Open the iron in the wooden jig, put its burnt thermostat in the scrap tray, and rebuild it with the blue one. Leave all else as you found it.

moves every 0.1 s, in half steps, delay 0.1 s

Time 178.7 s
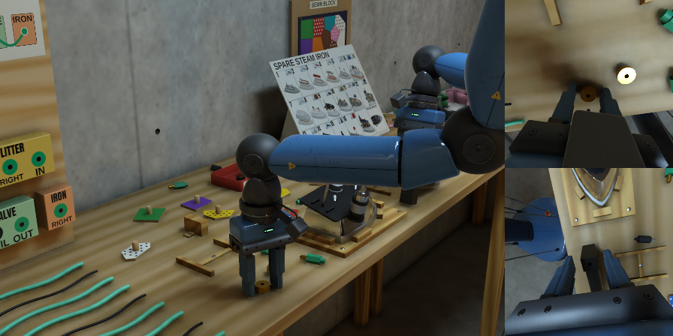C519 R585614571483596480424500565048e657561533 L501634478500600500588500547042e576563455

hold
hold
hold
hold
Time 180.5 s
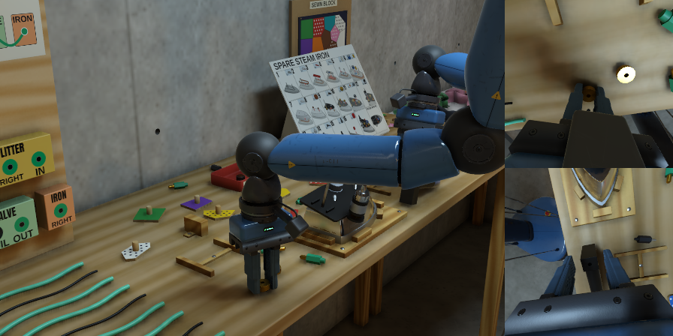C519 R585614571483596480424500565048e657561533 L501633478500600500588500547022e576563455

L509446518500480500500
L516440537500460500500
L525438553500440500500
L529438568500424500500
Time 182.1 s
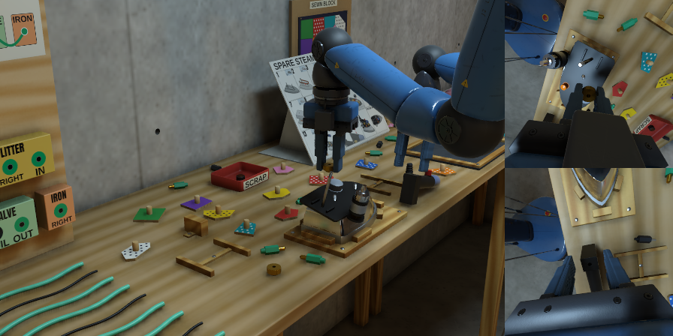C519 R585614571483596480424500565048e657561533 L537601534499600499406500535022e578561469

L561514556501424498500
L544510542500444500500
L528506526500466500500
L514502512503482499500
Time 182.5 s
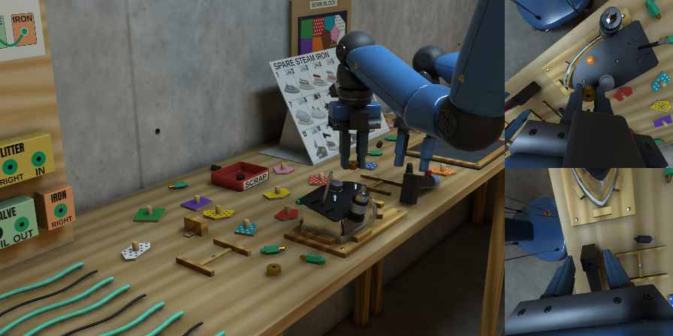C519 R585614571483596480424500565048e657561533 L549604545500600499401500486022e580560474

hold
L498500499500500500500
hold
hold
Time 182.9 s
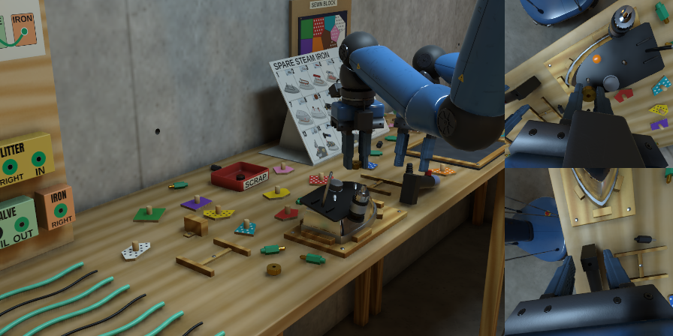C519 R585614571483596480424500565048e657561533 L550604546500600500402500481022e580560474

hold
L500500500
L501504498
L501506498
L503506499
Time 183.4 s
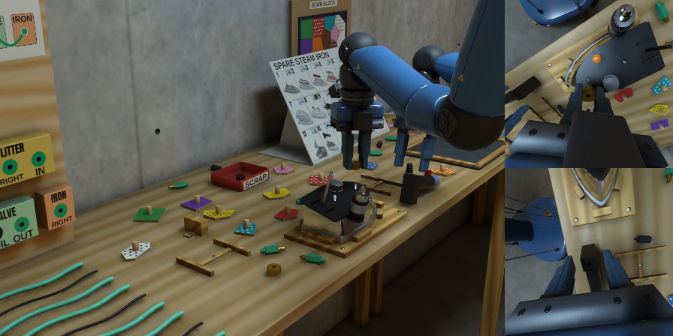C519 R585614571483596480424500565048e657561533 L550604546500600500402500482022e580560474

L503506499
L500508500
L500510500
L500510500
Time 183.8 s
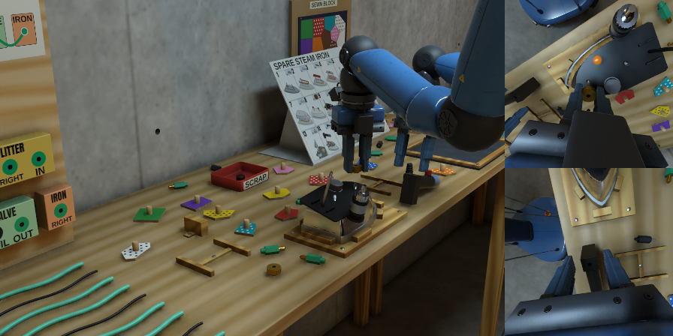C519 R585614571483596480424500565048e657561533 L550606546500600500402500482022e580560474

L500510500
L500510500
L501510498
L501510498
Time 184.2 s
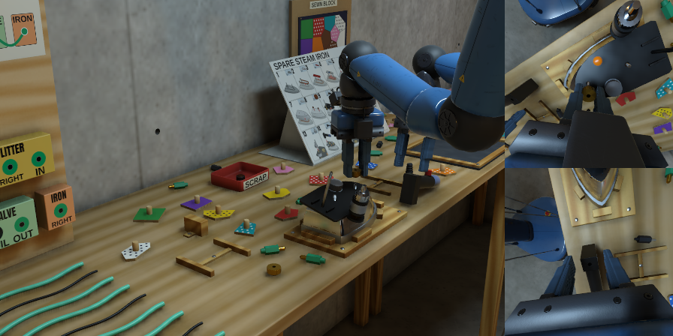C519 R585614571483596480424500565048e657561533 L550608546500600500402500482022e580560473

L500510500
L500510500
L500510500
L500510500
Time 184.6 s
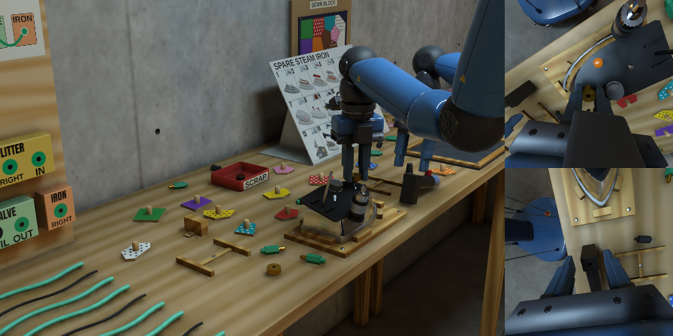C519 R585614571483596480424500565048e657561533 L550611546500600500402500482022e580560473

L500510500
L500510500
L500512500
L500510500
